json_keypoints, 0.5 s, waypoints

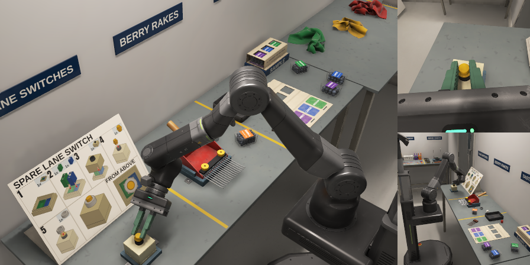R 442 507 106, -23 82 -52, 96 27 0, 18. Base. Camera -202 979 1183, 49 -57 -66, -76 -65 0
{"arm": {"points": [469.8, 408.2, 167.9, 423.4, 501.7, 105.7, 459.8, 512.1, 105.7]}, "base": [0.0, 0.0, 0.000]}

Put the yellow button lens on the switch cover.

{"arm": {"points": [470.0, 408.6, 163.0, 417.4, 500.4, 100.9, 466.4, 514.3, 100.9]}, "base": [-0.1, 0.0, 0.000]}
